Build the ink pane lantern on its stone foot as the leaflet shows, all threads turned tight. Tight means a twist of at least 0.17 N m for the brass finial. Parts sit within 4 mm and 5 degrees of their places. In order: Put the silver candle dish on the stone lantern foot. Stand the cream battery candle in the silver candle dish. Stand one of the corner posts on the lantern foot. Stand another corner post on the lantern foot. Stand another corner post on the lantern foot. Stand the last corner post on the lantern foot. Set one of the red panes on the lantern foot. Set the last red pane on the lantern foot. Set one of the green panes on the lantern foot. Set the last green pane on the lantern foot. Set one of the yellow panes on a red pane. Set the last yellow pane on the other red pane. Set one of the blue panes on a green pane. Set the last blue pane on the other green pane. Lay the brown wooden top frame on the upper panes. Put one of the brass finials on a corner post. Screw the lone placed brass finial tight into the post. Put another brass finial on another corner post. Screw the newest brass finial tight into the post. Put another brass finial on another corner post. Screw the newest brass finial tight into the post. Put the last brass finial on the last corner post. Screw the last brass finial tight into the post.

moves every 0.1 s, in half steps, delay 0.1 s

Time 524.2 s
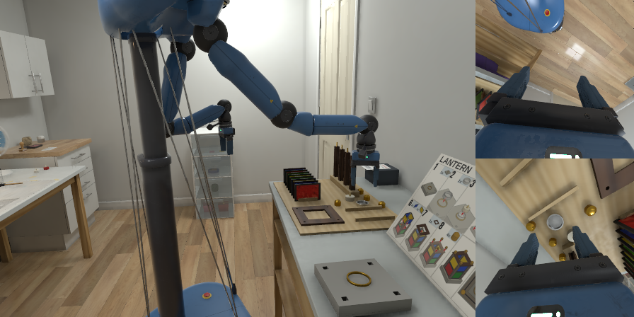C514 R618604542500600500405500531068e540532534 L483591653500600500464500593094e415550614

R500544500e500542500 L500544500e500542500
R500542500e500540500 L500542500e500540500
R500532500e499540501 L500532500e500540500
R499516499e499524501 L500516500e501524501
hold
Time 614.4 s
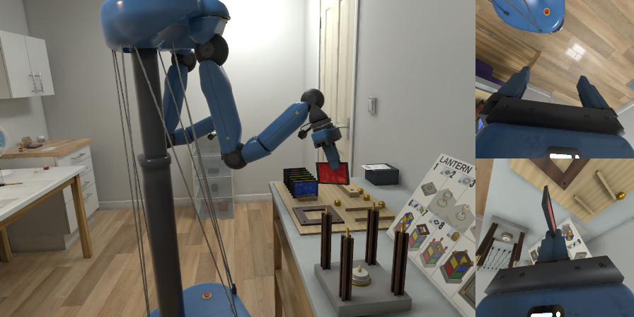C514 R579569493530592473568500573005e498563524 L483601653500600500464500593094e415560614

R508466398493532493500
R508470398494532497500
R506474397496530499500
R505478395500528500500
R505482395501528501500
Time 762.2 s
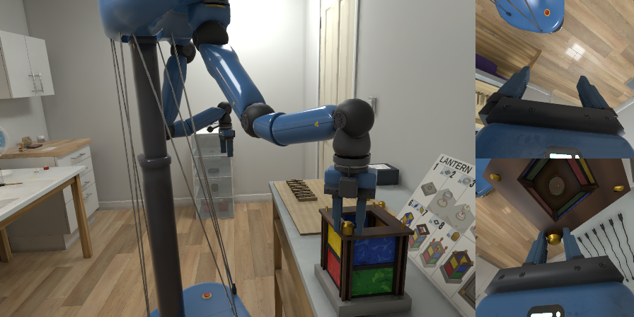C514 R554577402500600500597500477033e514526471 L483592653500600500464500593094e415550614

R500500500500394500500
R500498500500396500500
R500498500501396501500
R500500500501394501500
R500500500501394499500
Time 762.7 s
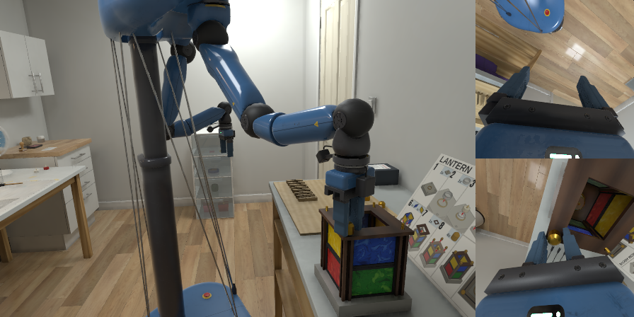C514 R554577402499600500571501570033e514526471 L483592653500600500464500593094e415550614

R500500500501394499500
R500498500500394500500
R500498500500394500500
R499500501500396500500
R500500500500396500500
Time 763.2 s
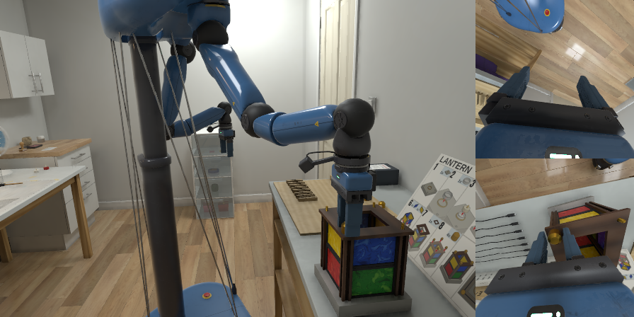C514 R554577402500600500478500598033e514526471 L483592653500600500464500593094e415550614

R500500500500394500500
R500500500500394500500
R499500501500394500500
R500498500500394500467
R500498500501394499500
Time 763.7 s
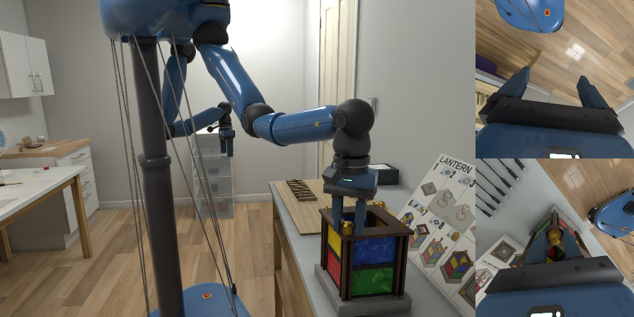C514 R554577402499600500406500533033e514526471 L483592653500600500464500593094e415550614

R500500500501402499500
R500500500500438500500
R500500500500476500500
hold
hold
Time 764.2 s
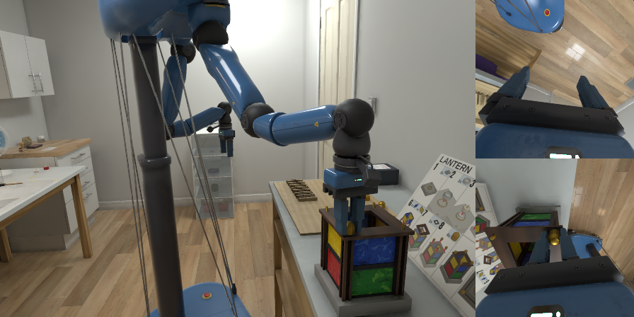C514 R554577402500600500403500475024e514526470 L483592653500600500464500593094e415550614

R500500500499546501500
R500500500499592501500
R500500500500606500500
R500500500500606500500
R500500500499606501500
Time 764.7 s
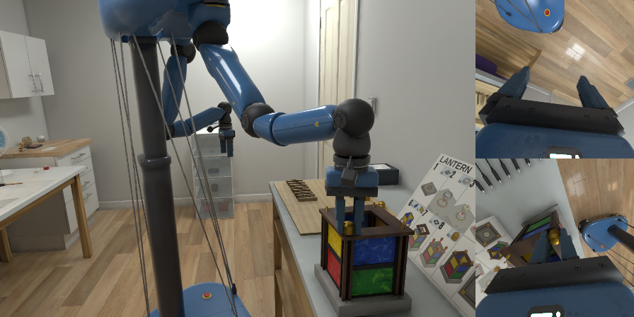C514 R554577402500600500408500539024e514526471 L483592653500600500464500593094e415550614

R499500501499608501500
R499500501500608500500
R499500499500608500500
R500500500501606501500
R500500500501608501500
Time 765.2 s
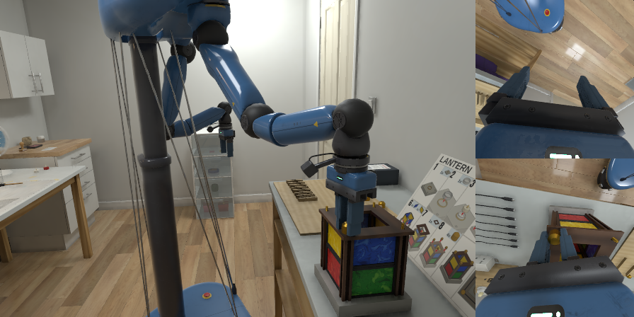C514 R554577402500600500486500599024e514526471 L483592653500600500464500593094e415550614

R499500501501608501500
R499500501500608500500
R499500501500606500500
R500500500500606500500
R500500500500608500500
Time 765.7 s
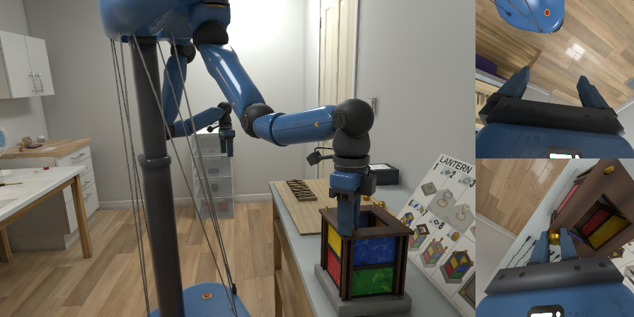C514 R554577402500600500577501564024e514526471 L483592653500600500464500593094e415550614

R500500500500608500500
R500500500500606500500
R500500500500606500500
R501500501500608500500
R501500501500608500500
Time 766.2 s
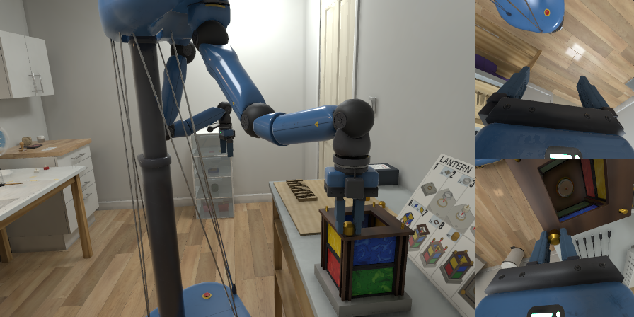C514 R554577402499600500594501467024e514526471 L483592653500600500464500593094e415550614

R500500500500608500500
R500500500500608500500
R500500500500608500500
R500500500500606500500
R500500500500606500500
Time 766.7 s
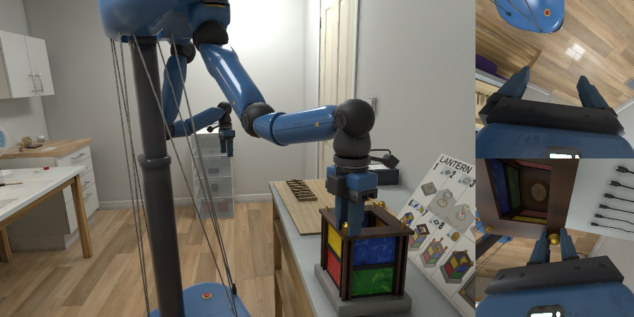C514 R554577402499600500520500402024e514526470 L483592653500600500464500593094e415550614

R500500500500608500500
R500500500499608501500
R500500500499598501510
R499500501500558500509
R499500501500516500500
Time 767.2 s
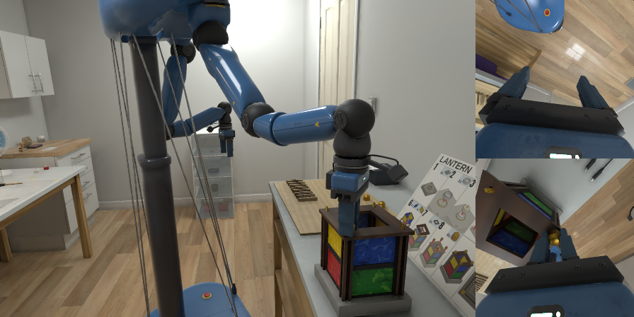C514 R554577402499600500432500427024e514526470 L483592653500600500464500593094e415550614

R500500500500496500500
R500500500500482500500
R500500500500448500500
R500500500500414500500
R500498500500398500500
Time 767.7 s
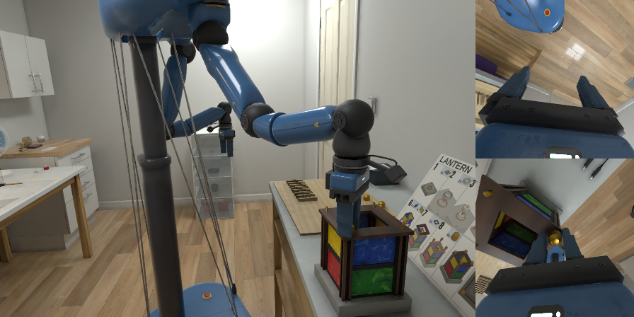C514 R554578402500600500453500412033e514526471 L483592653500600500464500593094e415550614

R500498500500394500500
R499500501500394500500
R499500501500394500500
R500500500501394501500
R500498500501394501500
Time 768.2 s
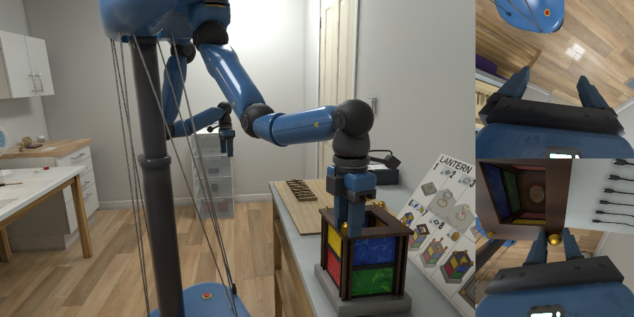C514 R554578402499600500550500413033e514526471 L483592653500600500464500593094e415550614

R500498500501394499500
R500500500501396499500
R500500500500396500500
R500500500500394500500
R500500500500394500500
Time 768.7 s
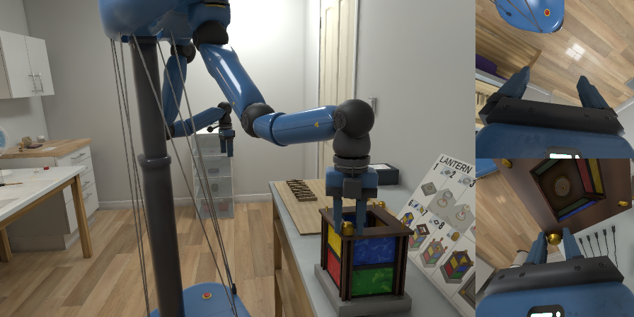C514 R554577402500600500600500496033e514526471 L483592652500600500464500593094e415550614

R500500500500394500500
R499500501501394501500
R499498501501396501500
R500498500501396499500
R500500500501394499500
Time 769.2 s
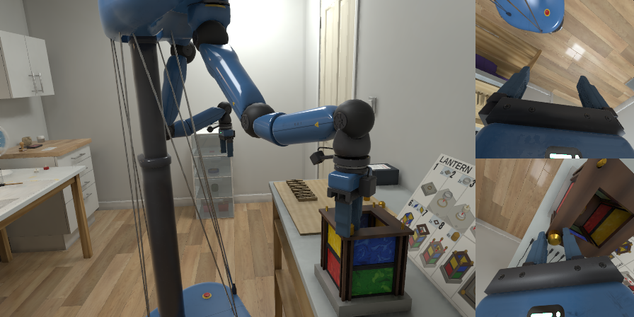C514 R554577402499600500556500583033e514526471 L483592653500600500464500593094e415550614

R500500500500394500500
R500498500500394500500
R500500500500394500500
R500500500500394500500
R500500500500394500500
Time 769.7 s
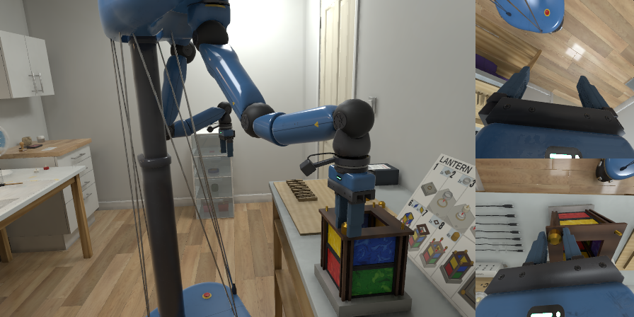C514 R554577402500600500459500591033e514526471 L483592653500600500464500593094e415550614

R500498500500394500500
R500500500500394500500
R499500501500396500467
R499500501503396500500
R500498500503402500500
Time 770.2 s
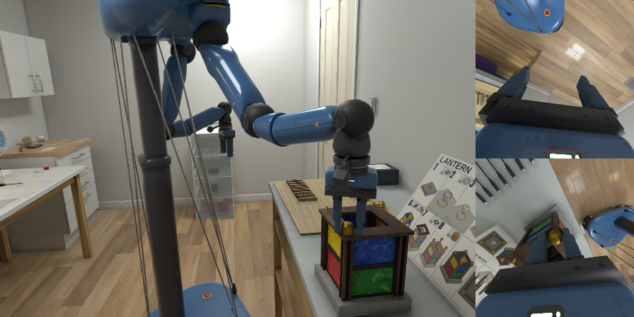C514 R554578402499600500401499514032e514526471 L483592653500600500464500593094e415550614

R500498500500438500500
R500498500499476499500
hold
hold
R500498500500500500500
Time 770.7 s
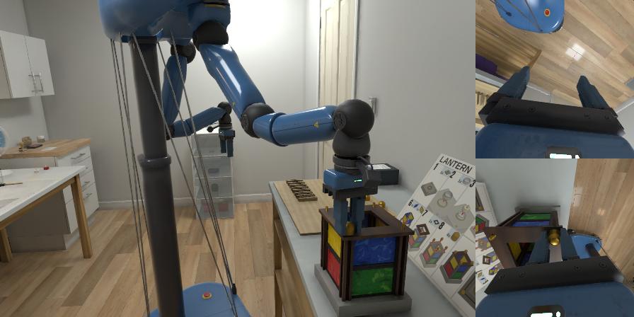C514 R554578402499600500403500475024e514526471 L483592653500600500464500593094e415550614

hold
R500498500500524500500
R500498500500568500500
R500500500500598500500
R500500500499606501500
R500498500499606501500
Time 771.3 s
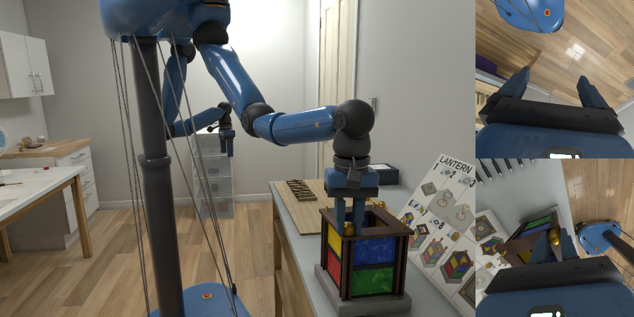C514 R554578402500600501404499529024e514526470 L483592653500600500464500593094e415550614

R500498500499606501500
R500498500499608501500
R499500501499608501500
R499498501499606501500
R499498501500608500500
